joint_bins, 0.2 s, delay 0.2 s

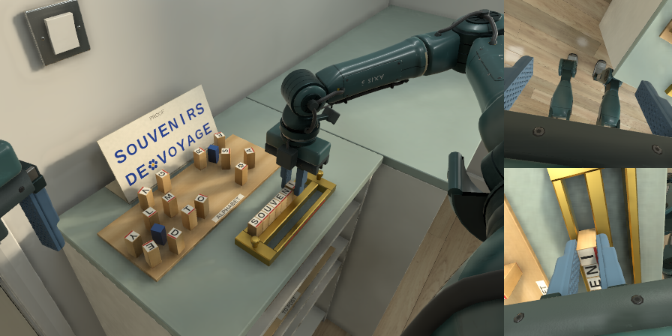R joints 108 83 -121 121 -95 78 -37, 346 -368 46, -1 0 -100, -97 25 1, 19. L joints 118 25 -97 85 115 -97 60, 471 94 284, 0 0 -100, 0 -100 0, 110. Torso joints 357. Base. Camera 226 162 558, 27 -70 -66, -92 -39 3

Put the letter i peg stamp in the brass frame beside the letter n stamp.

128 128 128 128 128 128 128 35 128 128 128 128 128 128 128 255 128 128 128 128
